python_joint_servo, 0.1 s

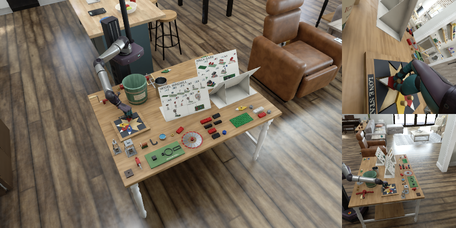R joints 74 93 75 52 -46 49 -78, 592 -414 63, 16 -12 -98, 82 57 7, 6, tips 14 34 125, 25 53 127, 6 57 126, -10 41 64, -22 39 57. Torso joints 711. Base. Camera 1902 -1094 1556, -52 46 -72, 70 71 -5
arm.servo_j([1.287, 1.627, 1.304, 0.907, -0.795, 0.860, -1.369])
arm.gripper.move(0.006)
arm.move_thumb(0.014, 0.034, 0.125)
arm.move_index(0.025, 0.053, 0.127)
arm.move_middle(0.006, 0.057, 0.126)
arm.move_ring(-0.010, 0.041, 0.064)
arm.move_little(-0.022, 0.039, 0.057)
torso.move(0.711)
base.move(0.000, 0.000, 0.000)

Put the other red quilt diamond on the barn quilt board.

arm.servo_j([1.309, 1.613, 1.278, 0.976, -0.812, 0.764, -1.294])
arm.gripper.move(0.000)
arm.move_thumb(0.015, 0.038, 0.124)
arm.move_index(0.024, 0.050, 0.126)
arm.move_middle(0.006, 0.055, 0.125)
arm.move_little(-0.021, 0.039, 0.057)
